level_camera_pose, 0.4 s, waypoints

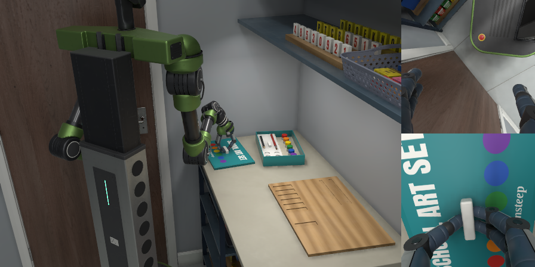R 88 979 1982, 0 100 0, -97 0 -23, 10, tips 0 -14 144, 12 14 146, -12 14 146. L -417 1089 1822, 12 98 17, -56 21 -80, 126, tips 0 75 145, 12 -74 147, -12 -74 147. Base. Camera 1857, -2 41 91, 100 4 0
R522745745500600500403500477010t500500500i500500500m500500500 L396772705512598517444521420126t500500500i500500500m500500500 B500500500

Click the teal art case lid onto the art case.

R527730745500600500403500478000t500519490i500485493m500485493
